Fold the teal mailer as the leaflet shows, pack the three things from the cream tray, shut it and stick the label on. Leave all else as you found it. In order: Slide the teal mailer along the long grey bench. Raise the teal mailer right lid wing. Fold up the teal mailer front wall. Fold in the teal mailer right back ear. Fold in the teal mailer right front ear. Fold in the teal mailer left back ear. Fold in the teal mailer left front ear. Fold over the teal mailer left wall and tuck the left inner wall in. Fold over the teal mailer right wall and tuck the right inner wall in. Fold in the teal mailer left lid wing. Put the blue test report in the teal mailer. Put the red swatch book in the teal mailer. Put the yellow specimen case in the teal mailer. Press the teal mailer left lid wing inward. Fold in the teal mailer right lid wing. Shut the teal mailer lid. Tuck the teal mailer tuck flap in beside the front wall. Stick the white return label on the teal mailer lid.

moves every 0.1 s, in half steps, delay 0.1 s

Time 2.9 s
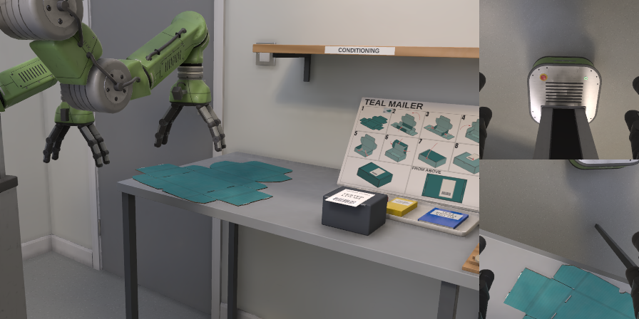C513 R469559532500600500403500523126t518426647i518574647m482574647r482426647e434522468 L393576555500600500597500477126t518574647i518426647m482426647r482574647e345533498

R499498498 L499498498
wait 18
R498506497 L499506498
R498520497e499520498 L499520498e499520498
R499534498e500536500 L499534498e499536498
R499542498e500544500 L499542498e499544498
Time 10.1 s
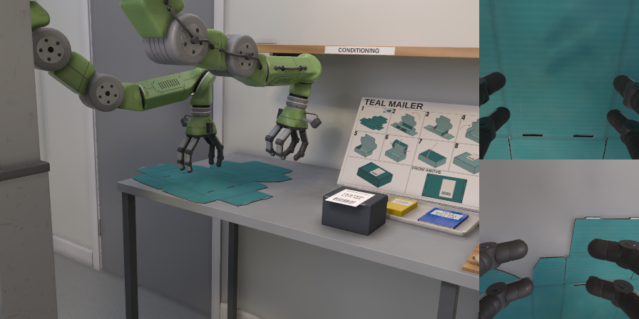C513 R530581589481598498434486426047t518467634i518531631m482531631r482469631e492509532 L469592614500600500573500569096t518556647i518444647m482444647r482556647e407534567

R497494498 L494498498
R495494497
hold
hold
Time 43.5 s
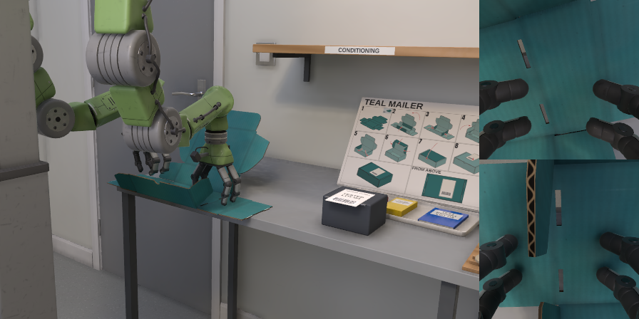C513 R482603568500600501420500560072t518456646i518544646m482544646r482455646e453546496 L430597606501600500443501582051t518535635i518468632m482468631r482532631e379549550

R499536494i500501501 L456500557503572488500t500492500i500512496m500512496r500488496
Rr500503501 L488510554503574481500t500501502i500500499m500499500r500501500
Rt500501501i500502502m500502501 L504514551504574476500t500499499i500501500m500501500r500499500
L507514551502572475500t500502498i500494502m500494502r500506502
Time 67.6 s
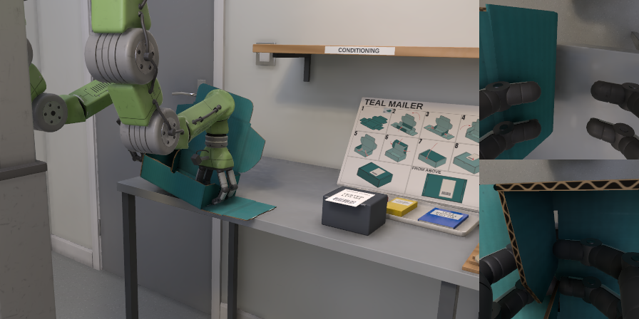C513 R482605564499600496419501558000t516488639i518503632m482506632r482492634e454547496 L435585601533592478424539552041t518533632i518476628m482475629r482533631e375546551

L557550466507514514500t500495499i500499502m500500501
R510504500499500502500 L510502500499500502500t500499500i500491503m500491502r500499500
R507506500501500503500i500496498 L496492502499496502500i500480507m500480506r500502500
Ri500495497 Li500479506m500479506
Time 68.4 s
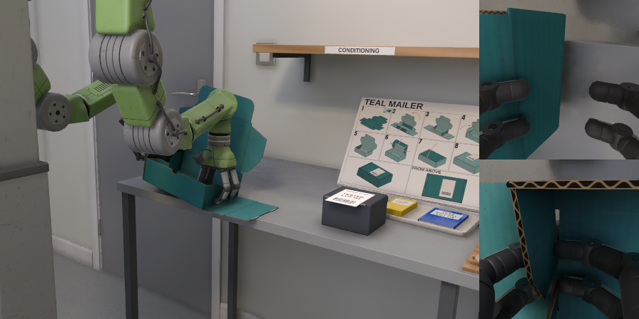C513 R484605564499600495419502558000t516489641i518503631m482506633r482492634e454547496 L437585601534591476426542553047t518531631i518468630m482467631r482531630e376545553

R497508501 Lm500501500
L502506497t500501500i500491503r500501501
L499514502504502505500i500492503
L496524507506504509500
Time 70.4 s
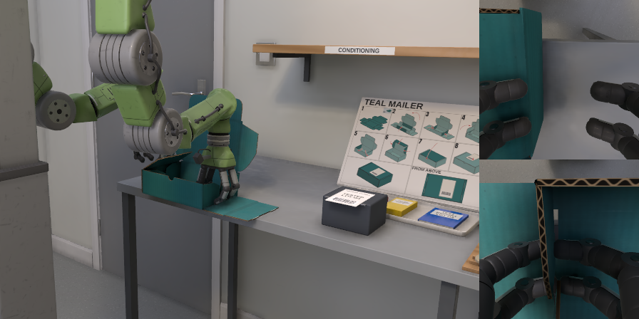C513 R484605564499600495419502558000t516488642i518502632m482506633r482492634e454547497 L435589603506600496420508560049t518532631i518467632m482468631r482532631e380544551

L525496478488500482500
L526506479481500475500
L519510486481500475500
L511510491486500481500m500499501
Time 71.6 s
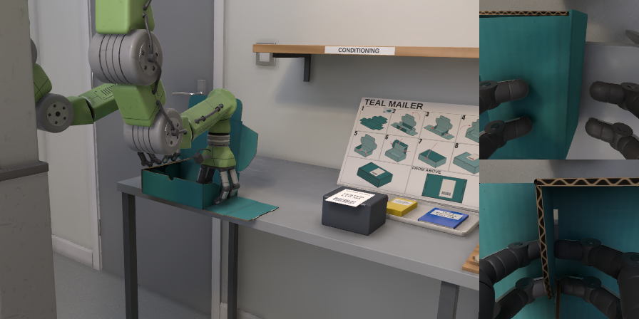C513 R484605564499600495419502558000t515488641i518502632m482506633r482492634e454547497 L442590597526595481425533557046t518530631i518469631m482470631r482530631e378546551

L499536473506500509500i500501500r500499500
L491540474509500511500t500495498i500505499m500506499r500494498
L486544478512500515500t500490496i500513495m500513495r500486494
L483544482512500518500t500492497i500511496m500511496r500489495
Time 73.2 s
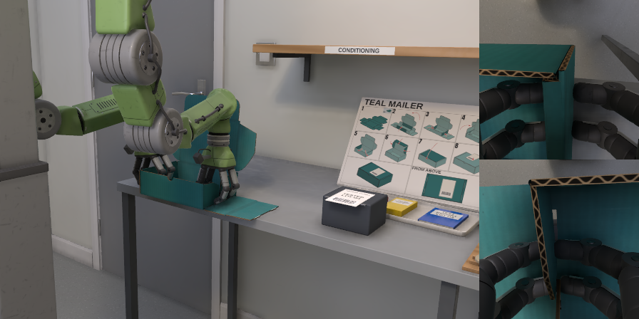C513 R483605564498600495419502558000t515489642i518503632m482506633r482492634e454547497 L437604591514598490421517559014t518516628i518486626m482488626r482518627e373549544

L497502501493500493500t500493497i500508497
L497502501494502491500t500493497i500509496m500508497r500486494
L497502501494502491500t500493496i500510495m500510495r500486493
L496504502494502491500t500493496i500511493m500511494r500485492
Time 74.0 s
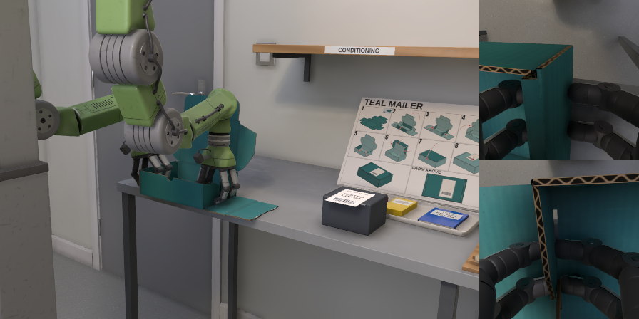C513 R484605564498600495419501558000t515489641i518503632m482506633r482492634e454547497 L437604591523596484423528557012t518513627i518486628m482487627r482515627e372549544

L497504501500502500500i500516490m500515491r500483491
L497504501504502505500t500492496m500516491
L497504501508502510500t500491495i500517489m500516490r500482490
L497504501512502515500i500517489m500517490
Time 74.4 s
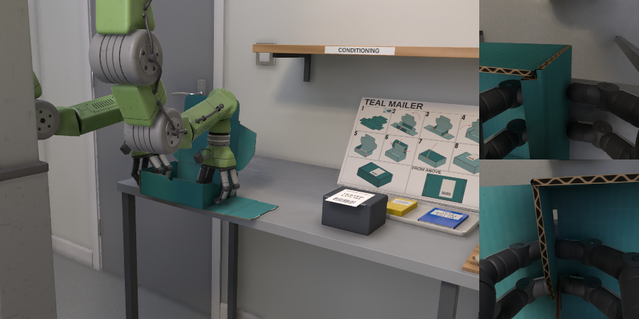C513 R484605564498600495419502558000t515489641i518503632m482506634r482492634e454547497 L437604591520597486422525558010t518513627i518486627m482488627r482514627e372549543

L497504501514502519500t500491494i500517489r500481489
L497506501516500523500m500516490r500481488
L497506501514500519500t500490494i500516490r500480487
Lt500490493m500516491r500480486
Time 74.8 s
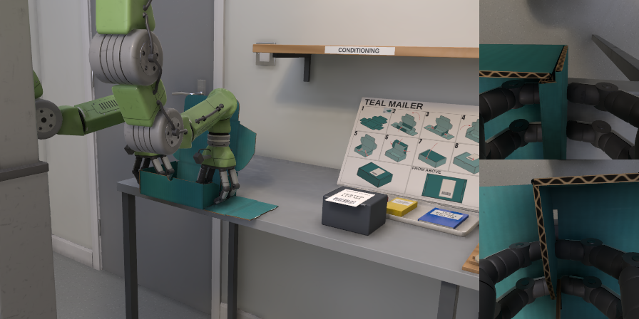C513 R484605564498600495419501558000t515489641i518503632m482506634r482492634e454547497 L436604591507600496420508559007t518512627i518489625m482490625r482513627e374549544

Lm500515492
Lr500480486
Li500515492
Rt500504500i500495498m500495497r500506497
R496504499t500501500i500499500m500499500r500501500
R496502499t500499500i500501500m500501500r500499500 Lr500480485
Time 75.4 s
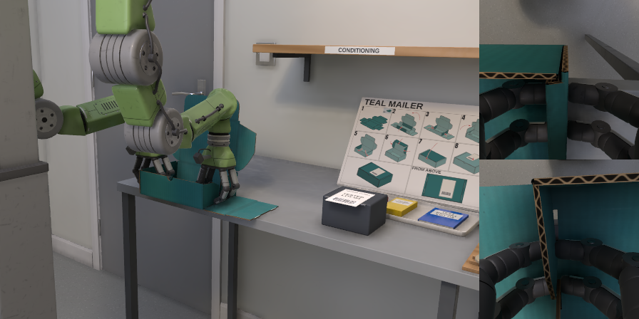C513 R484605564498600495419501558000t515489641i518503632m482506634r482492634e454547497 L436604592504600498419505559007t518512627i518489625m482490625r482513628e375548544

R498500499t500498500i500502500m500502500r500498500 L497504501
R499494497t500497500i500502500m500502499r500498499
R501484498503500499500t500496500i500503500m500503499r500497499 Lm500514493
R506464502506502499500t502496495i500507499m500506498r500495498
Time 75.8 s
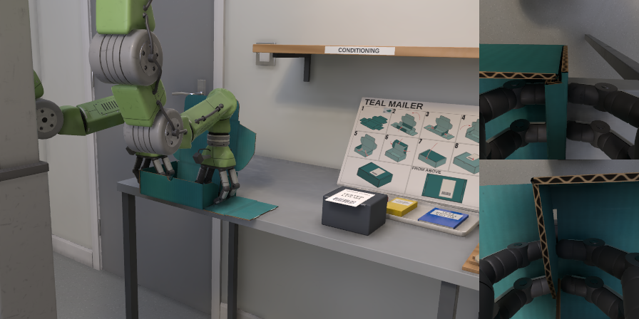C513 R483604564498600495419501558002t515487641i518505632m482508634r482490635e454547496 L436604592504600498419505559006t518511627i518490625m482490625r482512627e375548544

R512436503509502501500t503495492i500511499m500510498r500491497 Li500514493
R506424509511502502500t503492492i500515499m500513498r500488497
R488434525508502503500t501489496i500516500m500514499r500486498
R461458546507502504500r500491499
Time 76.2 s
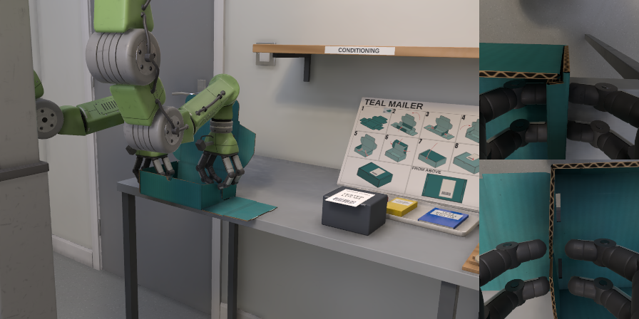C513 R485593565498600501419497559018t518481634i518515631m482517632r482482632e454545496 L436604592504600497420505559006t518511627i518490625m482490625r482512627e375548544

R436478566506500506500t500496499m500505499
R422490576506500506500r500499500
R417494579506500506500t500500498i500501499
R416496578506500509500
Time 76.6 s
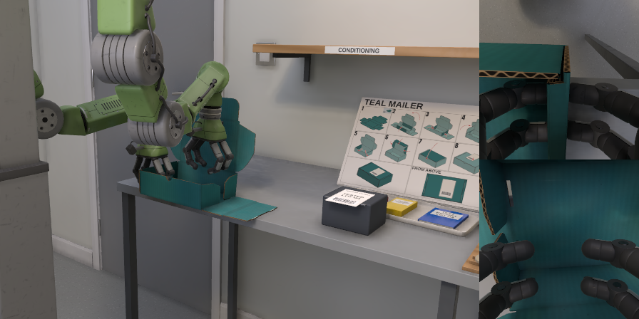C513 R474587577494600505420492559037t518473632i518526631m482526631r482473631e454544503 L436604592504600497420505559006t518512627i518490625m482490625r482512627e375548544

R415496580506500509500
R424498574507500507500
R438502560
R456508540505500503500 Lt500490492m500514493r500480484
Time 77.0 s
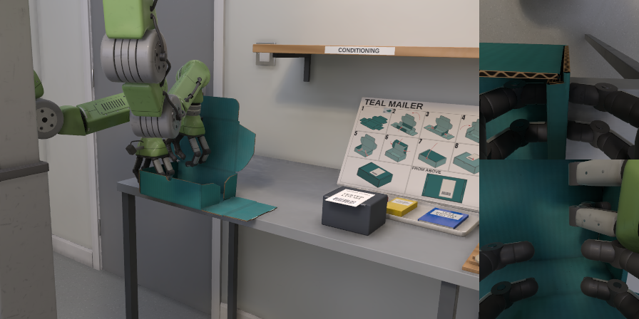C513 R457587594489599508420487559036t518473631i518526630m482526630r482473631e452541514 L436604592505600497420505559006t518512627i518490625m482490625r482512627e375548544

R472514520
R487520508
R496524502
R500528500
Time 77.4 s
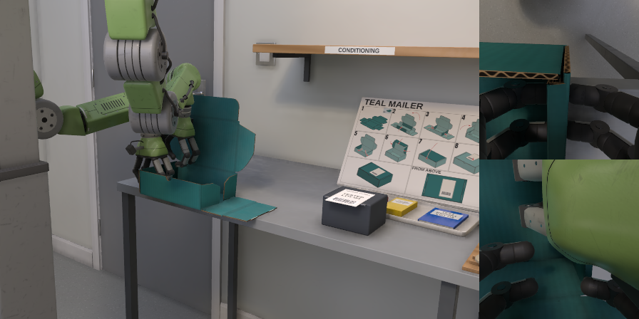C513 R451589600488599510421485559037t518473631i518526630m482526630r482473631e450540518 L436604592505600497420505559006t518512627i518490625m482490625r482512627e375548544

R499528497 Lt501489492i500513494m500514494
R502532497i500501502
R503530495m500502503 Lm500514493
Ri500502505 Li500514493m500515492
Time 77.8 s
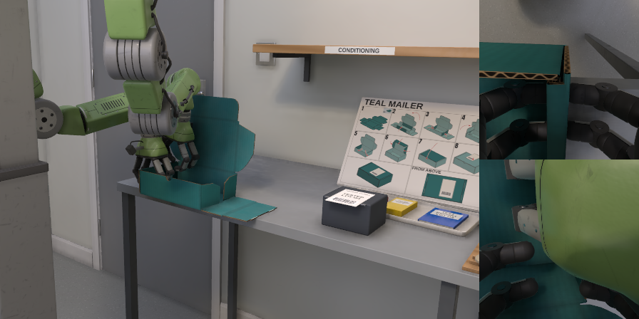C513 R450592600487598512421482558036t518473631i518525627m482525627r482473631e450541517 L436604592505600498420505559006t519511627i518490626m482490626r482512627e375548544

Ri500503506m500503505
Ri500503507m500504506
Ri500504507 L502500501
Ri500504507m500505506
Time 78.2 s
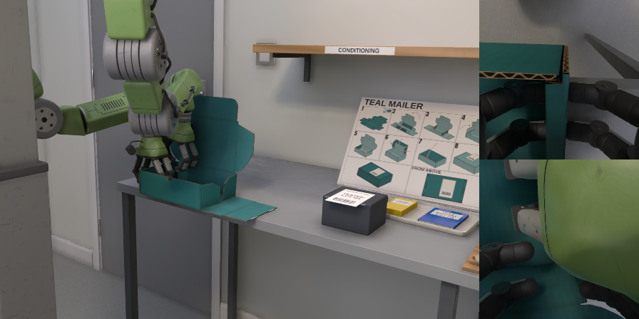C513 R450592600486598512421482558036t518473631i518525627m482525628r482473631e451541517 L436605592504600498420505560006t519511627i518490626m482490626r482511627e375548544

Ri500504507m500505506
Ri500505508m500506506
Rm500506506
Rm500507506
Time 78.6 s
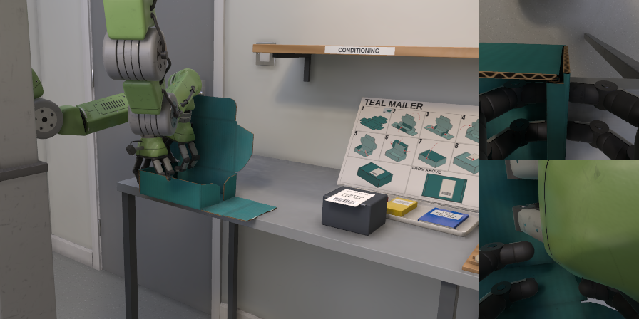C513 R450592600486598512421481558036t518473631i518525629m482525629r482473631e451541517 L436605592504600498420505560006t519511627i518490627m482490627r482511627e375548544

Ri500506507
Rm500507505
Rt500499500i500508507m500509505r500499500 Lt500492494i500512492m500513492r500483486
R504506493t500495501i500514507m500515505r500494501 Lt500496498i500506497m500506497r500492495
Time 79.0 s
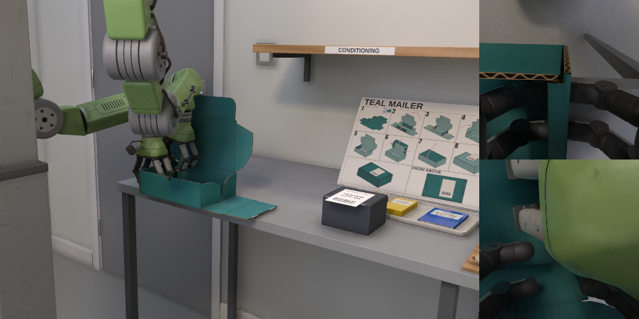C513 R450592600486598513421481558036t518473631i518525630m482525631r482473631e451541517 L436605592504600498420504560006t519511627i518490627m482490627r482512627e375548544

R511480488i500515507m500516505 Lt500501500i500500501m500500501r500499500
R531468468494500494500i500514504m500514502r500496500 L502500501i500499500m500499500r500501500
R560468444m500505499 Lt500502500i500498500m500498500r500502500
R577482422496500495500i500503499m500495497 L497502498501500503500t500502500i500497500m500497500r500503500
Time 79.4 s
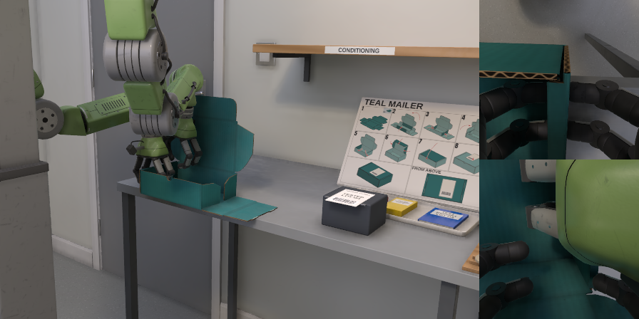C513 R453588598488599510421484559054t518469632i518539637m482540635r482468632e451541516 L437605592504600498420505559007t519512627i518489627m482489627r482512627e375549544

R581494412494500494500i500498498m500492497 L497502498501500503500t500505500i500495500m500494500r500505500
R583500413496500492500i500493496m500493497 L500500500502500504500t500511503i500488502m500487502r500511502
R583502416496498492500t500499500i500491496 L501498503502500504500t500516504i500483503m500483503r500516504
R582502418493498493500m500498499 L504496508502500504500t499517508i500480510m500480510r500520511
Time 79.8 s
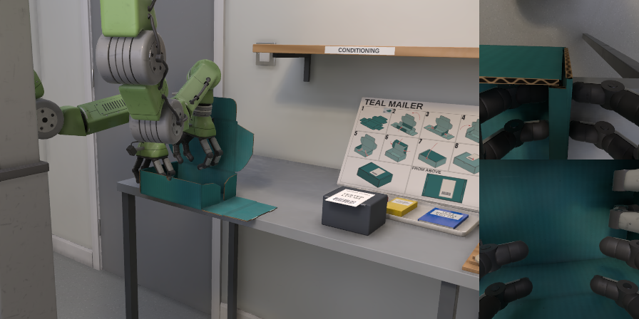C513 R470586582491599508421488560056t518468632i518540634m482534632r482468631e454543505 L436605592503600499420503560018t519518627i518484628m482483628r482517628e375548544

R580502417493500493500 L508494513t499516513i500480516m500481516r500521518
R570504407497500498500i500498499 L510492514501500503500t499515515i500484515m500484515r500514514
R555506397502500504500 L509492511r500508508
R545508390507500507500 L509492511502500501500t500505505i500496504
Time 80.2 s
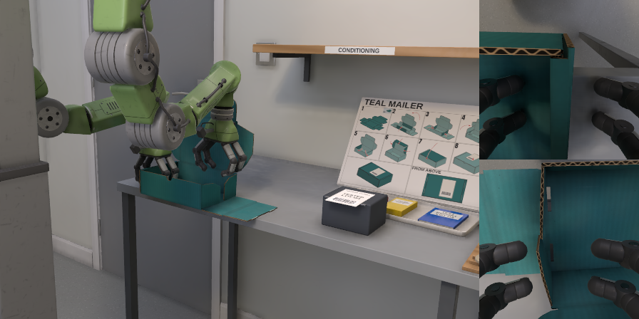C513 R486587564494600505420493559050t518467632i518533632m482533631r482468631e455545495 L438604595500600500420500560063t518539642i518460643m482460643r482542644e378548546

R541512390508500510500 L511494512i500498502m500497502
R549522395510500514500 L510492514503500502500m500499501
R559532405512500518500 L510490514
R549528431510500514500 L509492511m500501500
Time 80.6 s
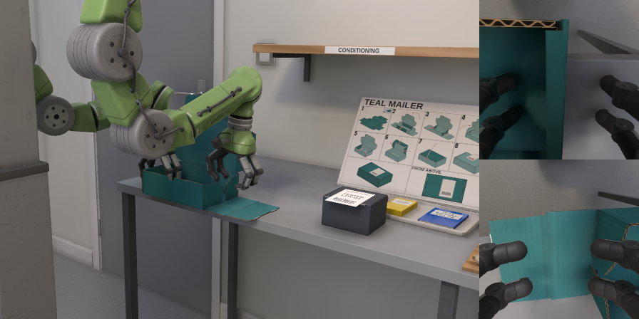C513 R495589542487598511421483559050t518467632i518533631m482533631r482468631e450546483 L440602597500600501420499560073t518544647i518455647m482455647r482544647e381547549

R529516461504500508500 L506496509
R511506483 L504500505502500501500
R502500494500500500500 L499506502
L497512498
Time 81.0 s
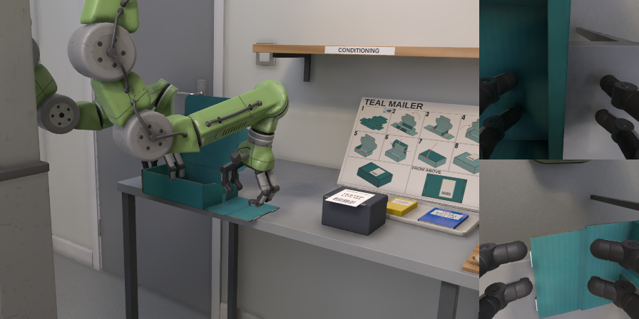C513 R502593533479596516423474558050t518467632i518533631m482533631r482468631e451546482 L442601599499600502420498560073t518544647i518455647m482455647r482544647e383546550

L497518498
L498520499
L496528499
L494528501i500499500m500499500
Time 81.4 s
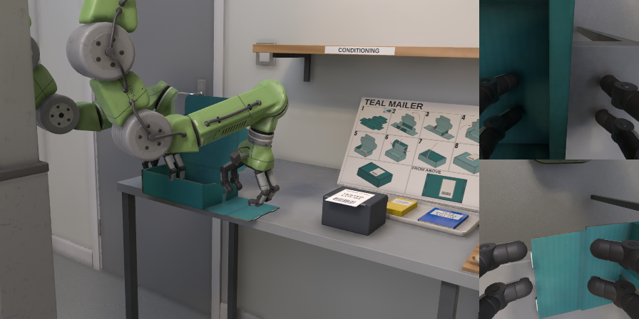C513 R502593533479596516422474557050t518467632i518533631m482533631r482468631e451546482 L442603599500600501420499560072t518544647i518457646m482457646r482544647e383546550

L494528501i500498501
Lm500498501
hold
Lm500497502
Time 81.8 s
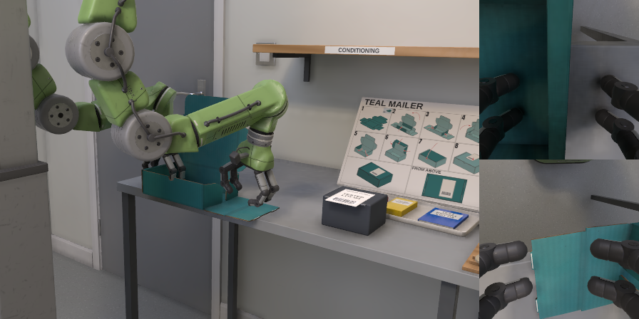C513 R502593532479596516422474557050t518467632i518533631m482533631r482468631e451546482 L442603599502600500420501560071t518544647i518457645m482457645r482544647e382546550

Li500497503
R502500504
R502502508
Li500497503m500496502
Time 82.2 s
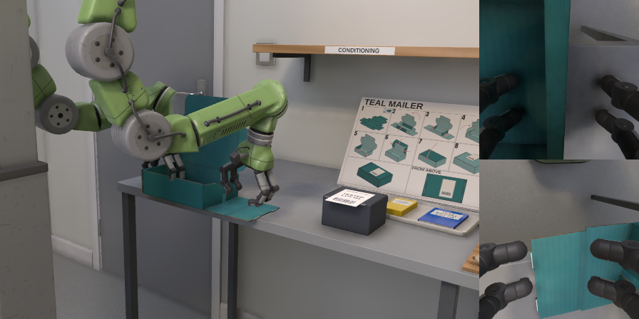C513 R502593533480596517422474557050t518467632i518533631m482533631r482468631e451546482 L442603599502600500420502560071t518544647i518457646m482457646r482544647e382547550

Li500496503
hold
hold
R504534491504500505500 Lm500495501
R505568479508500510500 Li500496502
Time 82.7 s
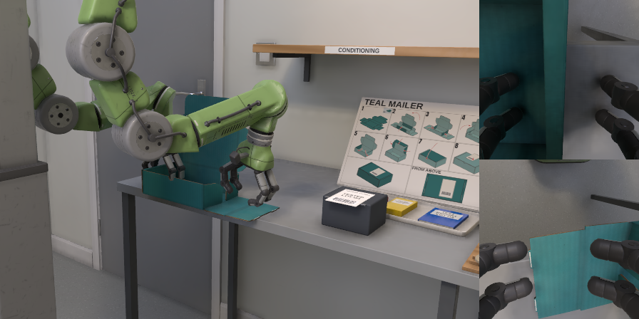C513 R502593533480596516422474557050t518467632i518533631m482533631r482468631e451546482 L442603599502600500420502560072t518544647i518457646m482457647r482544647e382546551

R503582481507500512500 Li500496502
R501570496504500508500
R488544511 Li500495502m500495501
R475518522
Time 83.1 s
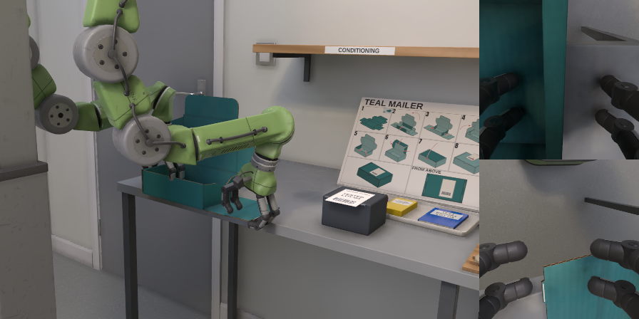C513 R502607530473594521424466556050t518467632i518533631m482533631r482468631e451548482 L442603599502600500420502560072t518544647i518456646m482457647r482544647e382546551

R467502528 Lm500494501
R467494528
R482468524499500497500
R497438522496500495500 Li500495502
